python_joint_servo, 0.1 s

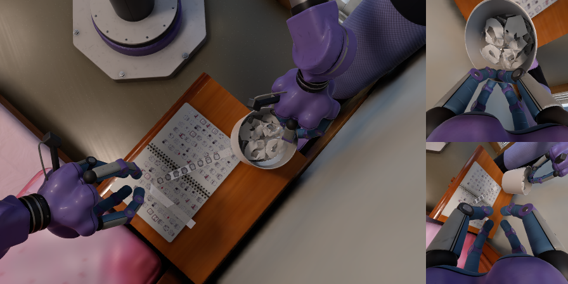R joints 54 4 7 -159 88 109, 680 -130 258, -4 68 -74, 92 31 23, 31, tips 0 -25 179, 25 0 179, 0 25 179, -25 0 179. L joints 26 1 49 29 -68 53, 689 234 159, 30 -14 -94, -75 -65 -14, 0, tips 0 7 177, 9 -1 178, -2 -13 178, -13 -1 176. Camera 786 12 1050, -15 5 -99, 36 93 -1
right.servo_j([0.945, 0.068, 0.117, -2.776, 1.541, 1.895])
right.gripper.move(0.031)
right.move_thumb(0.000, -0.025, 0.179)
right.move_index(0.025, 0.000, 0.179)
right.move_middle(0.000, 0.025, 0.179)
right.move_ring(-0.025, 0.000, 0.179)
left.servo_j([0.453, 0.019, 0.856, 0.512, -1.184, 0.930])
left.gripper.move(0.000)
left.move_thumb(0.000, 0.007, 0.177)
left.move_index(0.009, -0.001, 0.178)
left.move_middle(-0.002, -0.013, 0.178)
left.move_ring(-0.013, -0.001, 0.176)

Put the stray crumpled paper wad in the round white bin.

right.servo_j([0.946, 0.068, 0.116, -2.776, 1.540, 1.895])
right.gripper.move(0.030)
right.move_middle(0.001, 0.026, 0.178)
left.servo_j([0.366, 0.015, 0.979, 0.523, -1.229, 1.003])
left.move_thumb(0.000, -0.027, 0.148)
left.move_index(-0.033, 0.000, 0.141)
left.move_middle(0.007, 0.022, 0.151)
left.move_ring(0.014, 0.012, 0.157)
